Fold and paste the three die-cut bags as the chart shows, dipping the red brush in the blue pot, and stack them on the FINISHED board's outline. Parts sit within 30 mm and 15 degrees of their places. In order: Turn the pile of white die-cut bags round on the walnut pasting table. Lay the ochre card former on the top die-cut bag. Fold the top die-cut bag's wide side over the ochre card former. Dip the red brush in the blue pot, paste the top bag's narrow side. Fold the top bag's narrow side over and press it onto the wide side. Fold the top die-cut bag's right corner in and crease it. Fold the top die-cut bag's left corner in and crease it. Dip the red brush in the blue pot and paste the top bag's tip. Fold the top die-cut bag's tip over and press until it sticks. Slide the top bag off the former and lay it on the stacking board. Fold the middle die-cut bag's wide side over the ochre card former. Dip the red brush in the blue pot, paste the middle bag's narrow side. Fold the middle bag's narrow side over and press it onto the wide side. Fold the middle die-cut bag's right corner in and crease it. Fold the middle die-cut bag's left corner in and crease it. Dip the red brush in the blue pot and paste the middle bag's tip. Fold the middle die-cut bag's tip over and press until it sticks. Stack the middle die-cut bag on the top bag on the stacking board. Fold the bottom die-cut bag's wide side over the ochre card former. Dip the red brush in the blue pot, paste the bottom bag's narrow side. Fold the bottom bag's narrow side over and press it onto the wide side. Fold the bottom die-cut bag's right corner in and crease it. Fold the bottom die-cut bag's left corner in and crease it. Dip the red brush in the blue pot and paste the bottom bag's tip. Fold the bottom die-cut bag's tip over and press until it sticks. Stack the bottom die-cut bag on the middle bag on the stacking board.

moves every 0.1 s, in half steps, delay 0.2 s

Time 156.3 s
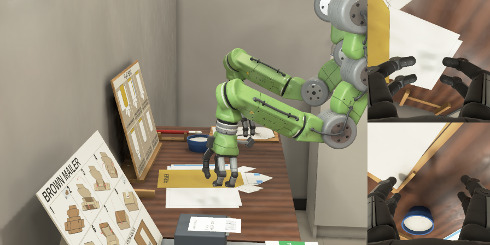C513 R543643797500600501569500428120t518432647i518568647m482568647r482432647e611601768 L521645656485599502532507406043t518530631i518471630m482470631r482530631e603608665

R492502406497460501500
R492500406497462501500
R492500406498462499500
R491500408498462499500
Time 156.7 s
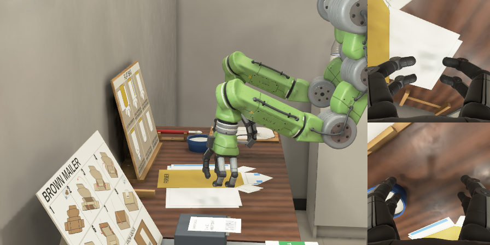C513 R541643777500600501587500451120t518432647i518568647m482568647r482432647e614601765 L521645656485599502532507406043t518530631i518471630m482470631r482530631e603608665

R491500408497462501500
R492500406497460501500
R494500407497460501500
R493498413497464501500
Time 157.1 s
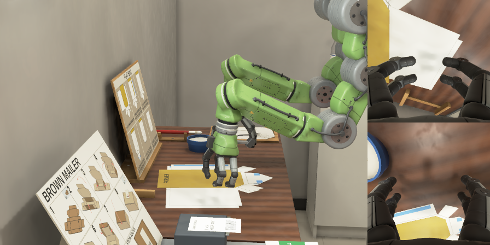C513 R539643757500600501597500477120t518432647i518568647m482568647r482432647e613601764 L521645656485599502532507406043t518530631i518471630m482470631r482530631e603608665

R496500446500478500500
hold
hold
R501498503497500501500
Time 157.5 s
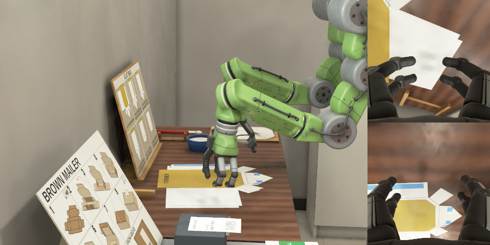C513 R537643740500600501600500502120t518432647i518568647m482568647r482432647e608601761 L521645656485599502532507406043t518530631i518471630m482470631r482530631e603608665

hold
R502498501
R499500502 L497502497
R484504502e482508496 L474516484e496498498
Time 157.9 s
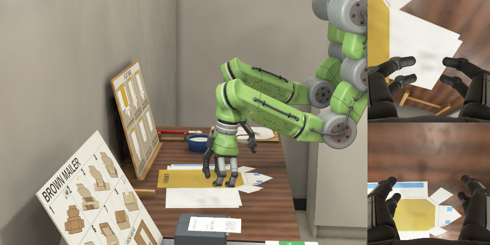C513 R537643740500600500600500502120t518432647i518568647m482568647r482432647e609601761 L521645656485599502532507406043t518530631i518471630m482470631r482530631e603608665

R468508503 L452530470499498502500e462494492
R461510504e478504495 L440538462e447498487
R460512506e466500493 L440538462e468500492
R461510504 L464532477
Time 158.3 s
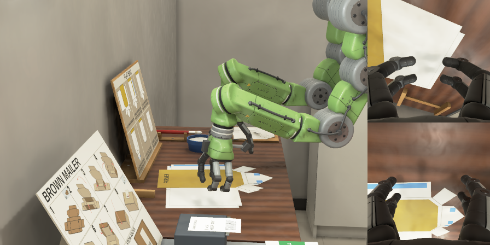C513 R534644741500600500600500502120t518432647i518568647m482568647r482432647e605602760 L516648652484599502533507406043t518530631i518471630m482470631r482530631e599607664

R463510503 L490524493
R464510506 L502516501
R463510505 L503510503
R461510504 L502506510
